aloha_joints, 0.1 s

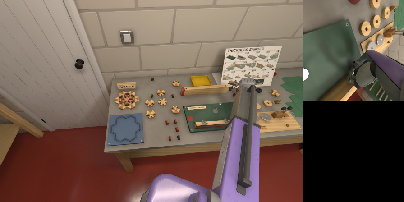R joints 11 82 221 -21 -98 36, 644 -167 46, -68 20 -70, 34 -76 -55, 1, tips 15 33 122, 16 62 122, 6 36 87, -9 31 78, -18 32 70. Torso joints 699. Base. Camera 27 195 831, 57 20 -80, 33 -94 0
[0.190, 1.423, 0.221, -0.373, -1.712, 0.626, 0.02, 0.015, 0.033, 0.122, 0.016, 0.062, 0.122, 0.006, 0.036, 0.087, -0.009, 0.031, 0.078, -0.018, 0.032, 0.070, 0.699, 0.000, 0.000, 0.000]

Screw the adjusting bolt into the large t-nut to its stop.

[0.088, 1.393, 0.175, -0.657, -1.561, 0.894, 0.00, 0.017, 0.046, 0.118, 0.018, 0.049, 0.119, 0.006, 0.034, 0.083, -0.009, 0.030, 0.074, -0.016, 0.031, 0.067, 0.699, 0.000, 0.000, 0.000]
